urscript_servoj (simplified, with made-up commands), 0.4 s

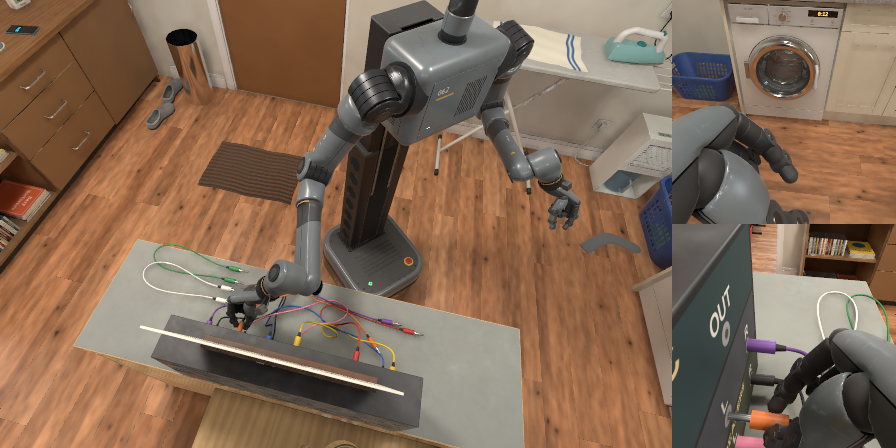R joints -18 22 30 94 -12 -83 132, 248 -713 109, 35 -37 -86, -85 -52 -12, 1, tips 17 34 123, 25 58 124, 6 45 64, -13 42 57. L joints -13 25 -26 126 -19 -81 115, 482 239 167, 48 -30 -83, -35 -93 14, 12, tips 17 -27 123, 25 -66 125, 6 -44 75, -13 -40 67. Torso joints 796. Base. Camera 594 -684 1076, -43 31 -85, 52 85 5
right: servoj([-0.3075, 0.3903, 0.5317, 1.6453, -0.2096, -1.4542, 2.2956])
right: rq_move(252)
right: set_thumb([0.017, 0.034, 0.123])
right: set_index([0.025, 0.058, 0.124])
right: set_middle([0.006, 0.045, 0.064])
right: set_ring([-0.013, 0.042, 0.057])
left: servoj([-0.2187, 0.4374, -0.4604, 2.1914, -0.3354, -1.4055, 1.9994])
left: rq_move(224)
left: set_thumb([0.017, -0.027, 0.123])
left: set_index([0.025, -0.066, 0.125])
left: set_middle([0.006, -0.044, 0.075])
left: set_ring([-0.013, -0.040, 0.067])
set_torso([0.796])
set_base([0.000, 0.000, 0.0000])

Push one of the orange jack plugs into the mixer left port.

right: servoj([-0.2906, 0.4022, 0.5300, 1.6218, -0.2080, -1.4514, 2.2952])
right: rq_move(255)
right: set_thumb([0.019, 0.053, 0.116])
right: set_index([0.022, 0.040, 0.116])
right: set_ring([-0.013, 0.043, 0.056])
left: servoj([-0.2151, 0.4360, -0.4617, 2.1884, -0.3357, -1.4073, 1.9995])
left: set_thumb([0.017, -0.026, 0.123])
left: set_middle([0.006, -0.044, 0.074])
set_base([0.000, 0.000, -0.0002])
